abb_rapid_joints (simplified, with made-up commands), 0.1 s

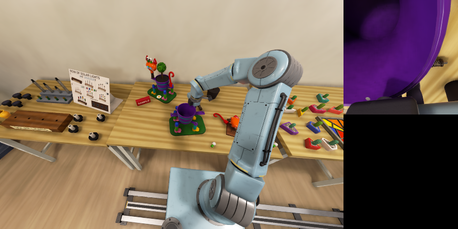R joints 18 40 43 108 -52 54 -85, 538 95 122, 1 0 -100, 90 43 1, 6. Torso joints 511. Base. Camera 13 191 693, 63 6 -78, 10 -100 0
MoveAbsJ [18.4,40.4,42.5,107.8,-52.0,54.0,-85.2], v10, fine, tool0;
g_MoveTo 6.1;
Set_torso [511.2];
Set_base [0.0,0.0,0.0];

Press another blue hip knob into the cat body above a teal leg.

MoveAbsJ [18.4,40.6,42.5,107.8,-51.8,54.1,-85.4], v30, fine, tool0;
g_MoveTo 8.6;
Set_torso [509.9];
Set_base [0.0,-0.2,0.0];
